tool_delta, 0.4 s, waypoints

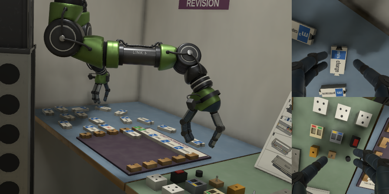R 181 309 976, 0 100 -1, -83 0 56, 52, tips 0 -35 146, 12 34 147, -12 34 147. L -208 404 1843, 1 100 -1, 49 1 87, 51, tips 0 35 145, 12 -34 147, -12 -34 147. Base. Camera 449, 1 20 98, 100 -7 0

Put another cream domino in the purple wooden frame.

R505486507498499500501t500500500i500500500m500501500 L487494493499502500501t500500500i500500500m500500500 B501497500
